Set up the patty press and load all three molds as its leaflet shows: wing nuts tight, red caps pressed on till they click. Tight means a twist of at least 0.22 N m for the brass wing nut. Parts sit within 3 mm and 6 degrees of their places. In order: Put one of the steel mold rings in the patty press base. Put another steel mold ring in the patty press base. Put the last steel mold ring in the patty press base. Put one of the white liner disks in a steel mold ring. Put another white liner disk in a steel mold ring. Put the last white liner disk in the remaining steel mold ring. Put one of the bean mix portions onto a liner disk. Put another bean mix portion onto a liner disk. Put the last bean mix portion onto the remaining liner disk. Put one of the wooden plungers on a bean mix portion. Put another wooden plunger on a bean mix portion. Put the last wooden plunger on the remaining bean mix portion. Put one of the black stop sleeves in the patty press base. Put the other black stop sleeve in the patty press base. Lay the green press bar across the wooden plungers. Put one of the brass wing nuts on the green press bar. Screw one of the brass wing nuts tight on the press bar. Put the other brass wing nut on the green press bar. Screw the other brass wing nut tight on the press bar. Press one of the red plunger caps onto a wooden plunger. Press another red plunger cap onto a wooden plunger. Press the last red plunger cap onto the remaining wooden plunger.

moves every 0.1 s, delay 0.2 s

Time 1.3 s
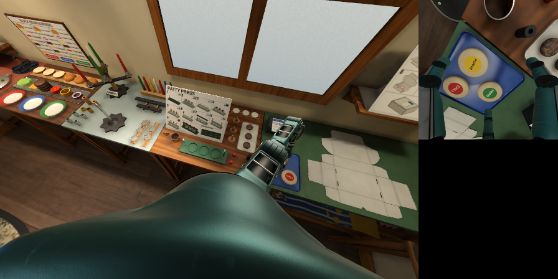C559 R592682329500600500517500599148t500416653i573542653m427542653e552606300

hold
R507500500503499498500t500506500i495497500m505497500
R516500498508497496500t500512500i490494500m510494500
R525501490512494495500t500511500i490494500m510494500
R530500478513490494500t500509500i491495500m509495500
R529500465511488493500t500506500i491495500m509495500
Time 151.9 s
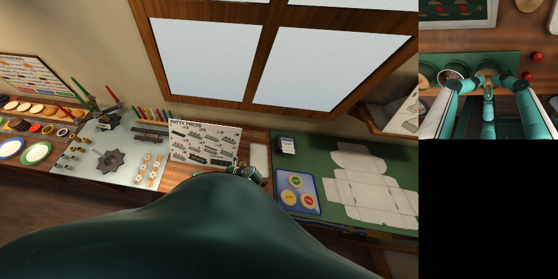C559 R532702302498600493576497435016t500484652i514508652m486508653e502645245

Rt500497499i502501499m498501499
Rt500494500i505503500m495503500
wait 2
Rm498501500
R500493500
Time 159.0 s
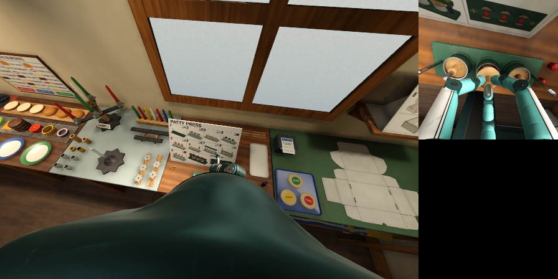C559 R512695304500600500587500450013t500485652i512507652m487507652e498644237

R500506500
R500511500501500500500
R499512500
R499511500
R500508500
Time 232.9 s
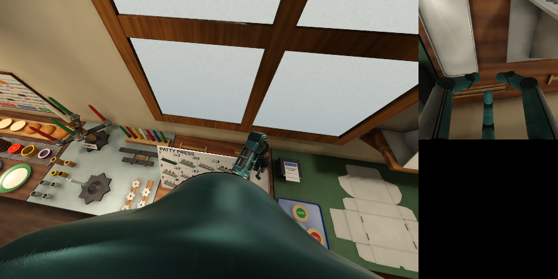C559 R560687321490599508428487568036t500474652i523513652m477513652e519639272

hold
hold
hold
hold
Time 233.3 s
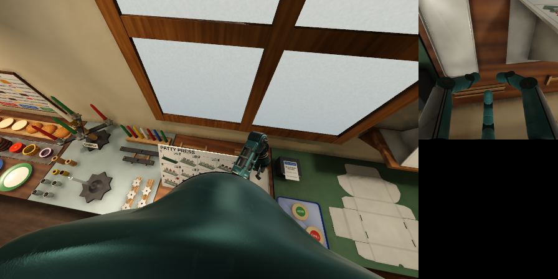C559 R560687322490599509428487568036t500474652i523513652m477513652e519639274

hold
R499506509500505500500
R498514522500511501500
R495519532500515501500
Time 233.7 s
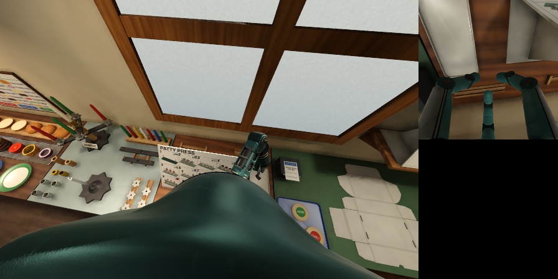C559 R560687322491599509428487568036t500474652i523513652m477513652e519639273

R491521536501517501500
R485519534501518501500
R479517529501519501500
R473514523501519500500
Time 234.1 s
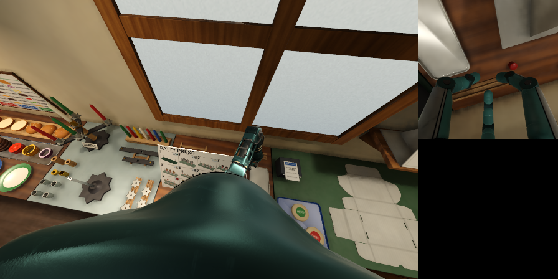C559 R557696335491599511446486583036t500474652i523513652m477513652e522635283

R469511518501519500500
R465509515501519500500
R462509513501519500500
R461508511501518499500
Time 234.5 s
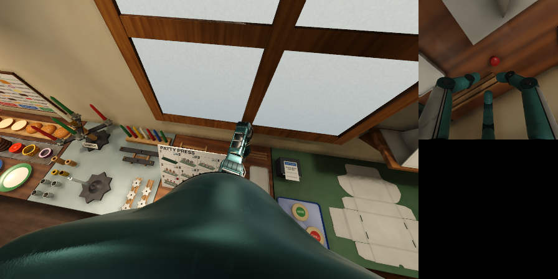C559 R542702347496599515476485596036t500474652i523513652m477513652e519629294

R460507509501518499500
R459506507501519500500
R459504506500519500500
R459502505499519500500
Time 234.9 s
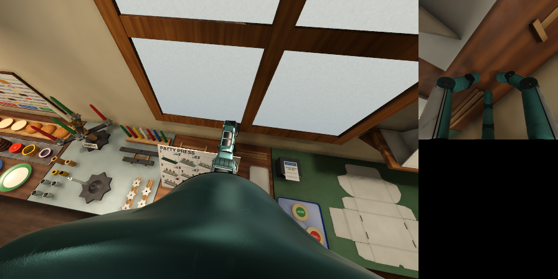C559 R527705350501599516500484599036t500474652i523513652m477513652e514629296

R459500505499519500500
R459499504499518500500
R460499503498518501500
R460499502498519501500
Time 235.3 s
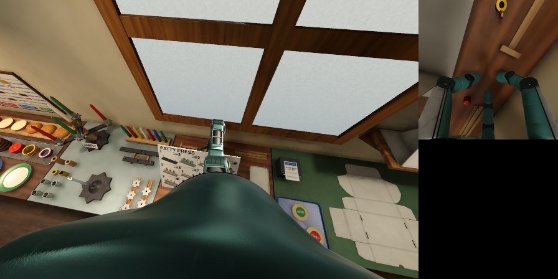C559 R506706353507599513531485594036t500474652i523513652m477513652e505628298

R461499503498519501500
R463501503498518501500
R465503503498517500500
R471503502498514500500
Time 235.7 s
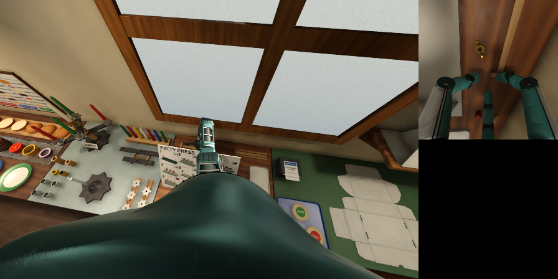C559 R491706354509599508554488583036t500474652i523513652m477513652e500626301

R478503501499511501500
R489502501500506501500
R497501500
hold
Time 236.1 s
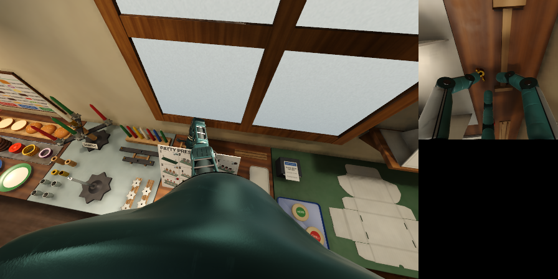C559 R480707354511599504569490571036t500474652i523513652m477513652e495623304

hold
hold
R500501498500498501500
R500502496500496502500
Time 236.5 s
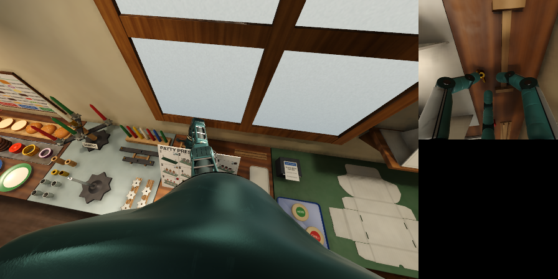C559 R479707354510599504570490571036t500474652i523513652m477513652e494622305

R500503495500494502500
R500503494501493502500
R500504493501493502500
R500506494500494502500
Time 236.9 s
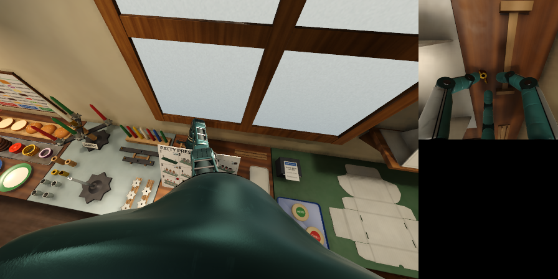C559 R479708353508600505565492576036t500474652i523513652m477513652e495623303

R500511496500496501500
R500514499
R500513500500500500500
R500510501
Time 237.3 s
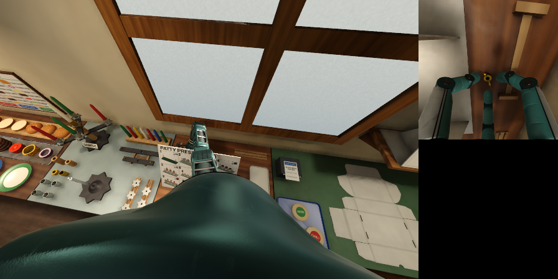C559 R479713350505600506559492580036t500474652i523513652m477513652e495624303

hold
R500501500
hold
hold
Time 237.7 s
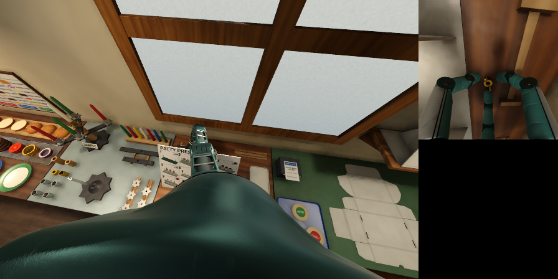C559 R479716350505600506559493580036t500474652i523513652m477513652e495620307

Rt500502500i498499500m501499500
Rt500508500i493496500m506496500
Rt500512500i490494500m509495500
Rt500510500i491495500m509495500
Rt500502499i496498499m503498499
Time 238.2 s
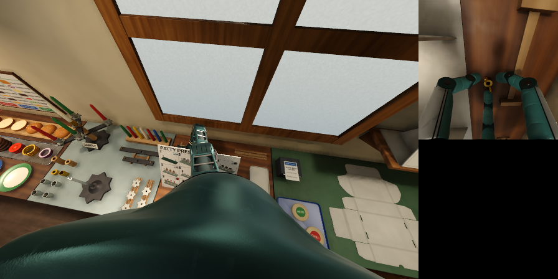C559 R479716350505600506559493580028t500479652i519511652m480511652e495620307

Rt500505497i493496496m507496496
Rt500506497i492495495m507496496
Rm506497498
R500498500
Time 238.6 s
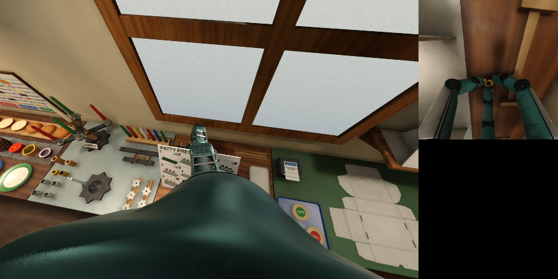C559 R479716350505600506559492580014t500485651i514508652m487508651e495620307

R498490501t500504498
R495481502500501500500
R482479504499505500500
R468482507498509500500
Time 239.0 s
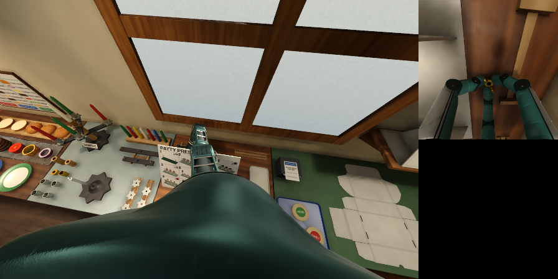C559 R478713351505600506559493580013t500486651i514508652m487507651e495624303

R457485507499512500500
R452487504500513500500
R451487501500513500500
R451486498500514501500
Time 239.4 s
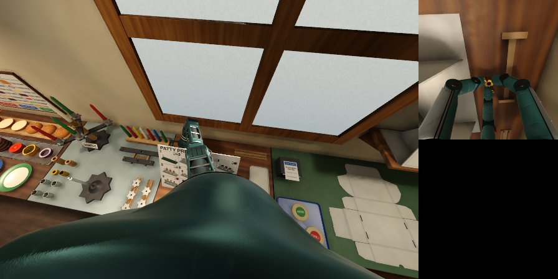C559 R466706353506600504569494572013t500486651i514508652m487507651e489621305

R451485497501514501500
R452485496501513501500
R452485493501513501500
R453485491501513501500i493494496
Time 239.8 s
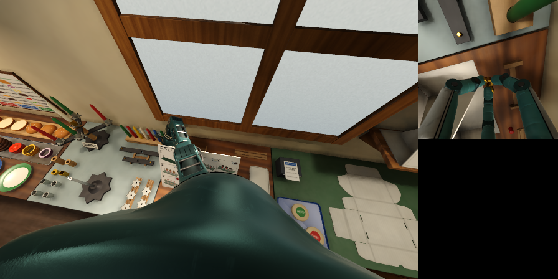C559 R444699353507600503582493557013t500486651i514508652m487507651e479619304

R460487489502512501500i493494496
R469489489502509501500i493494496
R484494493501505501500i493494496
R496497498i493494496
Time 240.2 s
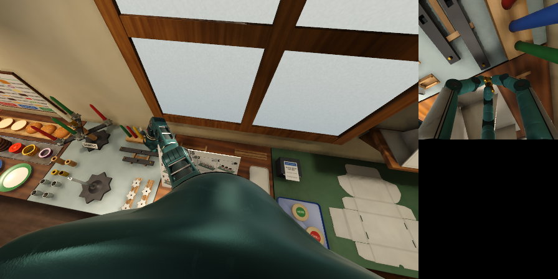C559 R424693349506600503592493539013t500486651i514508652m487507651e471619300

R501500500i493494496
Ri493494496
Ri493494496 B499500500
Ri493494496 B493500500
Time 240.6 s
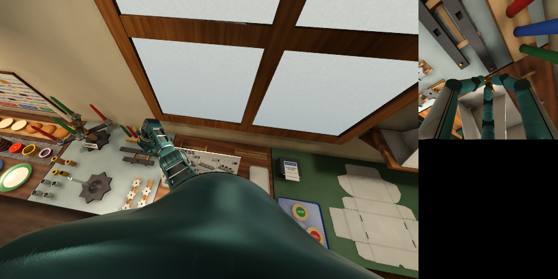C559 R420691347506600504593493535013t500486651i514508652m487507651e469620298

Ri493494496 B480500500
Ri493494496 B466500500
Ri493494496 B455500500
Ri493493496m504498498 B447500500
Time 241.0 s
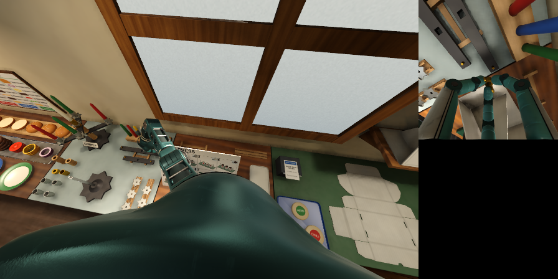C559 R420692346506600503593494535013t500486651i514508652m487507651e469619293

Ri493493496 B442500499
Ri493493496 B440500499
Ri493493496 B443500499
Ri493493496 B449500500
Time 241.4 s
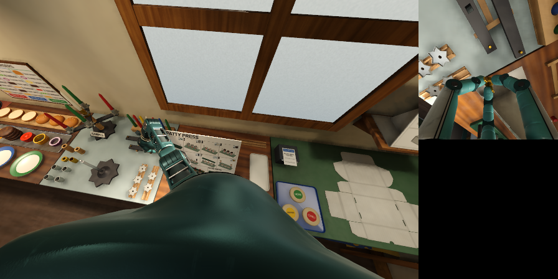C559 R420691348506600504593493535013t500486651i514508652m487507651e469620298

Ri493493496 B457500500
Ri493493496 B469500500
Ri493493496 B483500500
R500502504499500500500i493493496m504498498
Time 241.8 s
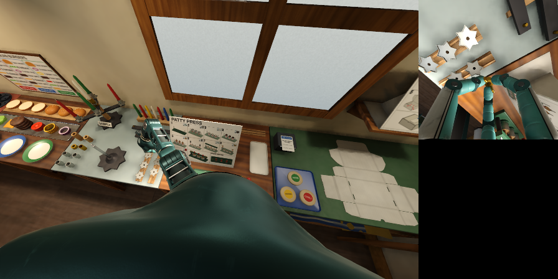C559 R420691348506600504593493535013t500486651i514508652m487507651e469620299

R501502505i492493496m504498498
Ri492493496m504498498
Ri492493496m504498498
Ri493493495m504498498
